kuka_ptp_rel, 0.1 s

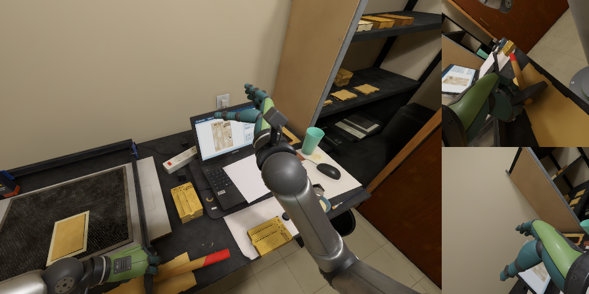R joints 25 16 -27 139 -19 -71 107, 530 -105 469, 79 60 -9, 61 -76 24, 96, tips 15 -12 123, 21 106 124, 4 106 125, -13 107 122, -28 104 102. L joints 41 73 -90 122 81 -16 -50, 314 184 39, 16 -14 -98, -15 97 -17, 19, tips 14 -29 124, 25 -63 125, 3 -62 125, -9 -40 61, -20 -39 55. Camera 132 -12 697, 72 -11 -68, -15 -99 0

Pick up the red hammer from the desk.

L: PTP_REL {A1 0.94, A2 1.50, A3 1.39, A4 2.49, A5 -1.43, A6 -1.41, A7 3.66}
L: GRIP(3.7)
